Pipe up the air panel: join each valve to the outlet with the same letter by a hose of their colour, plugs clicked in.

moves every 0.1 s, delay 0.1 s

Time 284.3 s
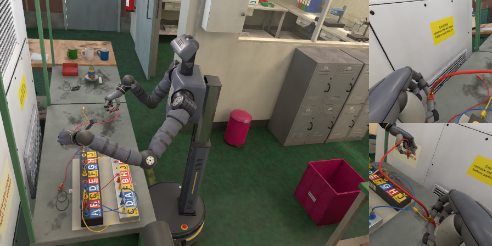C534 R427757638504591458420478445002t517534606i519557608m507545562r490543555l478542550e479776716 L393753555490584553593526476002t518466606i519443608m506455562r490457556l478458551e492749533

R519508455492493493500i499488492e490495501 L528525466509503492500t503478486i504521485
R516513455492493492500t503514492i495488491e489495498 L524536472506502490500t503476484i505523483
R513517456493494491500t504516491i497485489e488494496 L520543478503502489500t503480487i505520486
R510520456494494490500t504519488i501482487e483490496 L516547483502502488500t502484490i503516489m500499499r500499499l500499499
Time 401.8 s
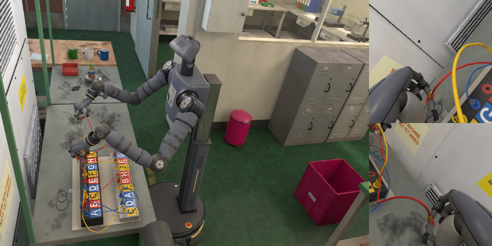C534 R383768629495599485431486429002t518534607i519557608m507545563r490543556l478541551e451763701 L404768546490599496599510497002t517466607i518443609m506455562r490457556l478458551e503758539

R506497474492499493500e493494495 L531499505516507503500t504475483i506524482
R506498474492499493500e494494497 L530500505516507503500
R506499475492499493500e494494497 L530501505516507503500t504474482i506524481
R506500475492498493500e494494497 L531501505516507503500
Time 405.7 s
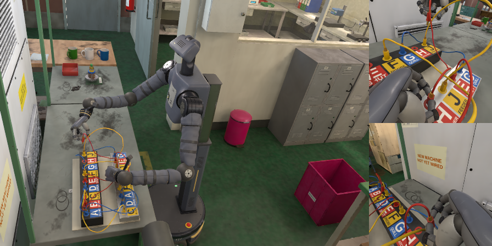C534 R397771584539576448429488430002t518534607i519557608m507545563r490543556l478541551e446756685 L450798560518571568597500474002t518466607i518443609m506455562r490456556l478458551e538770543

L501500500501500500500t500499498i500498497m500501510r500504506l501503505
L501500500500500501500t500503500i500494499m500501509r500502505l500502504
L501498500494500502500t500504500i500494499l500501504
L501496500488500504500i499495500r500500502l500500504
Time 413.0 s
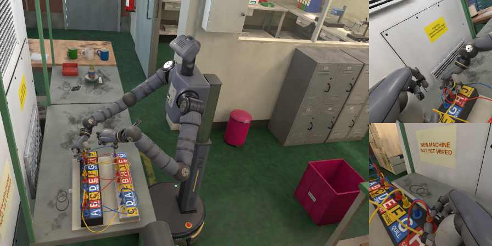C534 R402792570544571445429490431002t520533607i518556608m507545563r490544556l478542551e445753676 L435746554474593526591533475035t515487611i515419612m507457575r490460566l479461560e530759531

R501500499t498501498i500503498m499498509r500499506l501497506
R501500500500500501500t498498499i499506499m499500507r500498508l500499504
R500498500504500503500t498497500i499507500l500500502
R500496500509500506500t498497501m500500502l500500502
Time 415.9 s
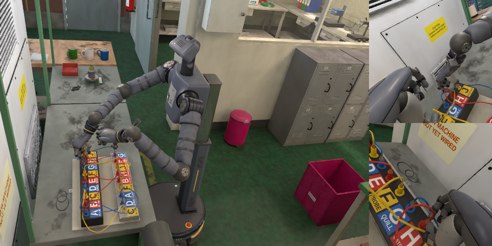C534 R401789572512598487429500430000t518536606i519555608m506544572r490540564l479539558e437736672 L435746554474593526591532475035t515487611i515419612m507457575r490460566l479461560e530759531

Rm500500497r500500497l501500498
R500501500i506476481m500500497r500500497l500500498
R500502500t504525482m500500497r500500497l500500498e498497500
R500506501501500500500e498496499
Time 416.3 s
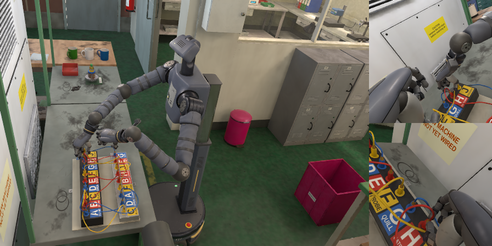C534 R401789571512598487429500430000t518536607i519555609m506544568r490540561l479539555e437736672 L435746554474593526591532475035t515487611i515419612m507457575r490460566l479461560e530759531

R499510502501500499500m500500497r500501497l500501498e499497498
R499515503e499499497
R498518503502501498500m500500497l500501498e501500497
R498518504m500501498r499501498
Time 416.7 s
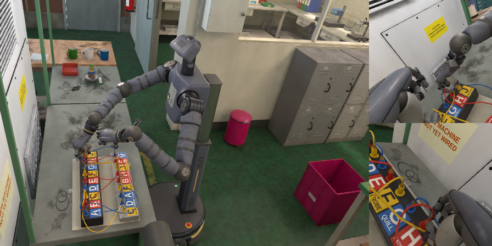C534 R401790572513598487428500430000t518536607i519555608m506544565r491541558l479540552e436733671 L435746554474593526591533475035t515487611i515419612m507457575r490460566l479461560e530759531

R499514502
hold
Rm500500499r500502499l500501499
Rr500501500
R500509501501500500500t502520488i504481487m500500501r500500501l500500501
R501503500500500501500t499503500i500501499m500499506r500500503
R501500500t496483505i497521504m500498508r500498508l501498504
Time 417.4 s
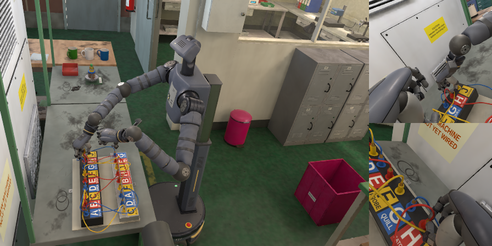C534 R401790572513598487428501430000t518536607i519555608m506545563r490542556l478541551e436733671 L435746554474593526591533475035t515487611i515419612m507457575r490460566l479461560e530759531

Rt497477505i496527504m500499506r500499506l501498507
R500499500t497474504i497523503r500499503
R500497501t500483499i499510500m500501504r500500502
R495484506500499501500t500490498i500502500r500500502l500500502
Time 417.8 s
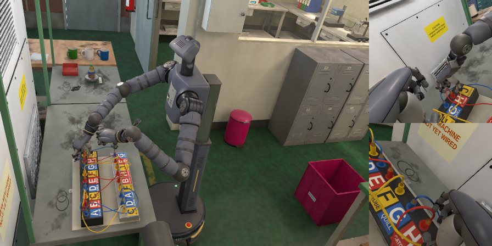C534 R401790572513598487428500430035t514512612i515581612m506543571r490541563l479539558e436733672 L435746554474593526591532475035t515487611i515419612m507457575r490460566l479461560e530759531

R488467512499498501500r500500502l500500501
R482456513498496502500t500499499m500500501
R479452513497494504500t500504501e489477516
R476452510494493506500t500506501e490478516
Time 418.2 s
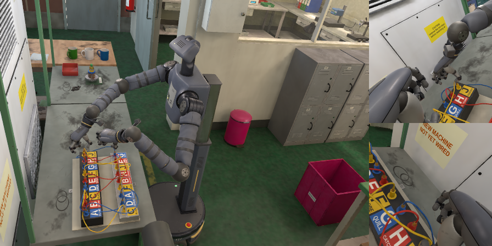C534 R395776576511598486432497427042t515506610i515581612m506544574r490541565l479539560e431726678 L435746554474593526591532475035t515487611i515419612m507457575r490460566l479461560e530759531

R472453508492493507500t500506501
R469455507491497508500
R468457507489502509500
R470460507490506509500
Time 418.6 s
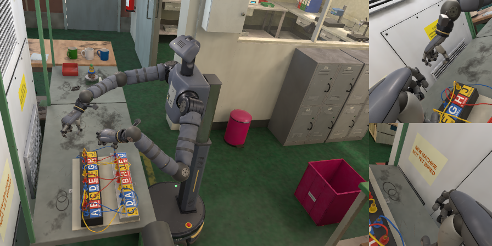C534 R383757578503597476438483424035t515512611i515581612m506544574r490541565l479539560e428720682 L435746554474593526591532475035t515487611i515419612m507457575r490460566l479461560e530759531

R474465506492510509500
R484477503495508506500
R494491501
R499500500499501500500
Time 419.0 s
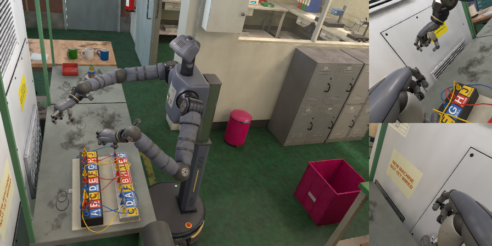C534 R372742579489593464433466434035t515513611i515581612m506544574r490541565l479539560e427717685 L435746554474593526591532475035t515487611i515419612m507457575r490460566l479461560e530759531

hold
R500501501
hold
hold
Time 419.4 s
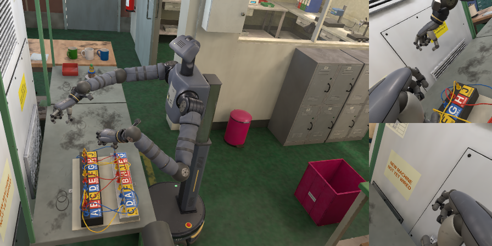C534 R371742579488592463433466435035t515513611i515581612m506544574r490541565l479539560e427717685 L435746554474593526591532475035t515487611i515419612m507457575r490460566l479461560e530759531

hold
hold
hold
hold
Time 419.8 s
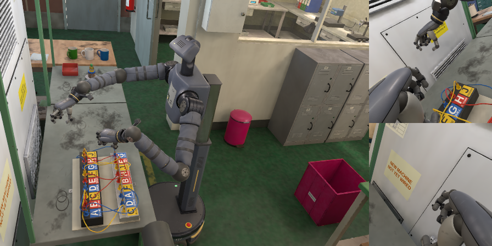C534 R372742579488592463433466435035t515513611i515581612m506544574r490541565l479539560e427717685 L435746554474593526591532475035t515487611i515419612m507457575r490460566l479461560e530759531

hold
hold
hold
hold
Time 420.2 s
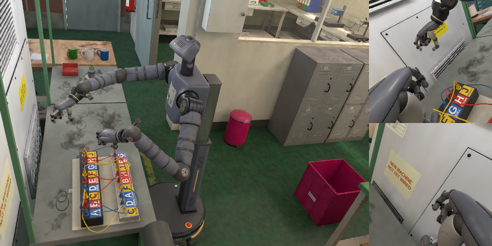C534 R372742580488592463433466435035t515513611i515581612m506544574r490541565l479539560e427717685 L435746554474593526591532475035t515487611i515419612m507457575r490460566l479461560e530759531

done
